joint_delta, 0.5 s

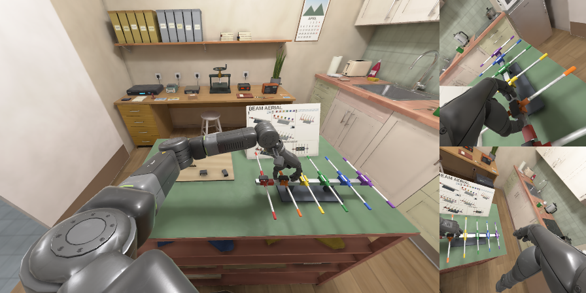R joints 130 28 -72 81 -92 109 -127, 445 -131 519, 0 0 -100, 100 0 0, 96, tips 15 -12 123, 21 106 124, 4 106 125, -13 107 122, -28 104 102. L joints 71 37 -67 91 76 -64 -4, 538 98 98, 0 0 -100, -60 80 0, 49, tips 14 -14 124, 24 -78 125, 6 -79 125, -10 -41 60, -21 -39 55. Torso joints 312. Base. Head 38 36. Camera 75 54 557, 62 50 -61, 62 -79 -2

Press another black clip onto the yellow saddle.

L516512507511516483501499t501499500i500501500m500501500r500501505l500500504 B500500500
